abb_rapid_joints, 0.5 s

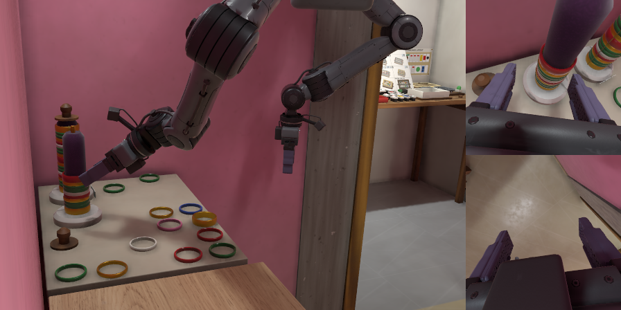R joints -55 9 -12 118 10 -63 6, 80 -215 39, 0 0 -100, 0 -100 0, 94. L joints 33 49 -94 97 34 -43 -112, 502 246 127, 82 0 -58, 0 -100 0, 72. Torso joints 615. Base. Camera 28 1309 519, 14 -95 -29, -99 -15 3
T_ROB_R: MoveAbsJ [-54.7,9.4,-12.4,118.2,10.3,-62.7,5.5], vmax, fine, tool0;
T_ROB_R: g_MoveTo 94.0;
T_ROB_L: MoveAbsJ [33.3,49.4,-93.6,97.2,34.4,-43.5,-112.3], vmax, fine, tool0;
T_ROB_L: g_MoveTo 72.1;
Set_torso [614.9];
Set_base [0.0,0.0,0.0];

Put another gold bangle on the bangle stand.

T_ROB_R: MoveAbsJ [-54.7,9.4,-12.4,118.0,10.4,-62.6,5.5], vmax, fine, tool0;
T_ROB_L: MoveAbsJ [27.8,59.5,-99.3,96.5,42.5,-31.9,-109.7], vmax, fine, tool0;
Set_base [-0.1,0.1,0.0];
